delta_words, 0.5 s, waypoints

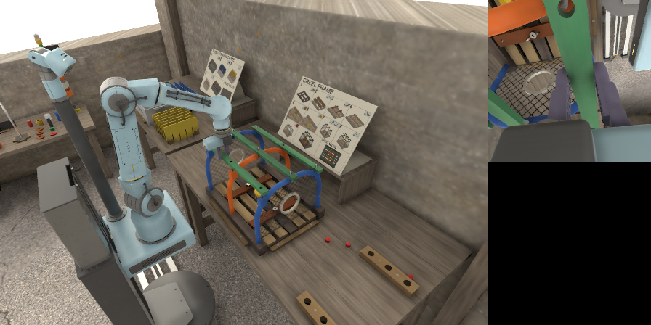R -122 643 931, -1 100 0, -84 -1 -55, 23. Base. Camera 950, -5 60 80, 100 8 0

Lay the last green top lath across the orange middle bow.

R right 1 down 9 away 5 tipaway 0 close 23 B500500500
